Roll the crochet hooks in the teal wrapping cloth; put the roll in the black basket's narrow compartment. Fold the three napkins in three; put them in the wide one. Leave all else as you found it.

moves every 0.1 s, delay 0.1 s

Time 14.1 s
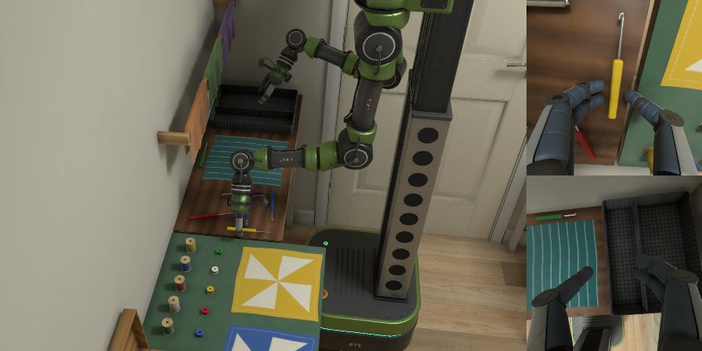C543 R502837727450587507514500599058t500461645i512537647m488537647e610796705 L483873594500600500488500401028t500523645i512478646m488478646e569798605

hold
hold
hold
hold
hold
Lt500495500i500505500m500505500
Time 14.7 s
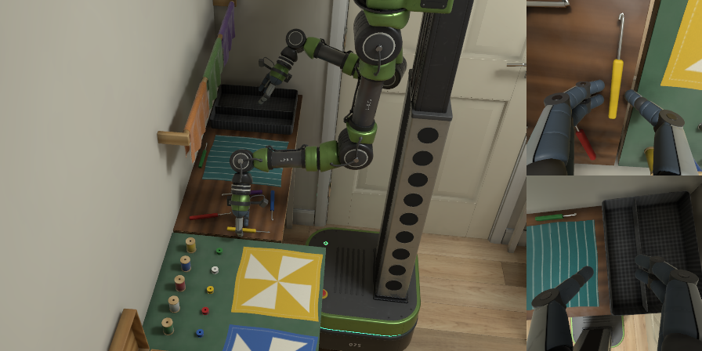C543 R501837727450587507514500599058t500461645i512537647m488537647e610796705 L484873594500600500488500401029t500524646i512478647m488478647e570799605

hold
Lt500499500i500505500m500505500
Lt500502500i500505500m500505500
Li500505500m500505500
Li500505500m500505500
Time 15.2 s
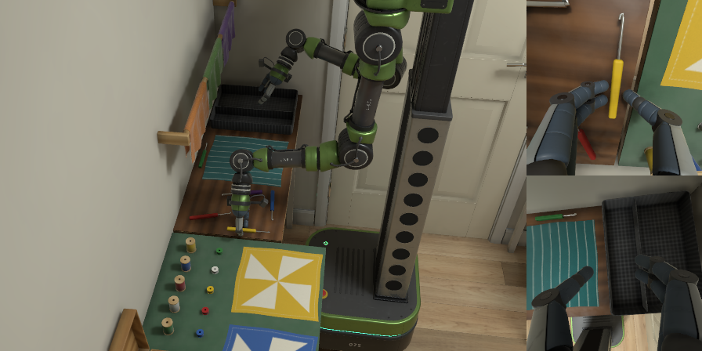C543 R501837727451587507514500599058t500461645i512537647m488537647e610796705 L483873594500600500488500401020t500522646i512485647m488485647e570798605

Li500505500m500505500
Li500505500m500505500
Li500505500m500505500
Li500505500m500505500
Lt500499500i500503500m500503500
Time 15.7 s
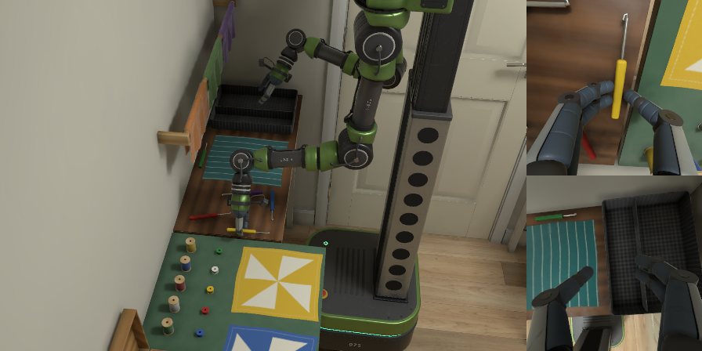C543 R501837727450587507514500599058t500461645i512537647m488537647e610796705 L483873594500600500488500401013t500523646i512492647m488492647e570799605

Lt500495499i500502499m500502499
Lt500491497i500505497m500505497
Lt500488496i500508496m500508496
hold
hold
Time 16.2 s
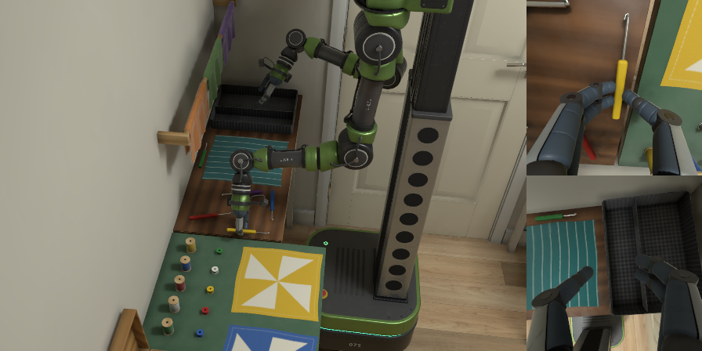C543 R501837727451587507514500599058t500461645i512537647m488537647e610796705 L483873594500600500488500401008t500519645i512494646m488494646e570799605

Lt500491497
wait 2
L501495500
L501489501
L501480503
L501474507
L502473514
